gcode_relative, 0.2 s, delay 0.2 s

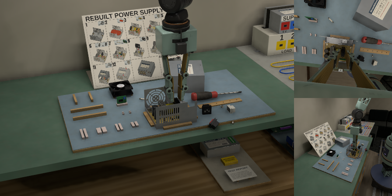R 584 115 93, 0 0 -100, -47 -88 0, 23. Base. Camera -385 1157 816, 65 -61 -46, -69 -72 -3

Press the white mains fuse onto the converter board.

G91 G1 X46.4 Y3.1 Z19.9 A-0.2 B0.1 C-10.1 S43.0
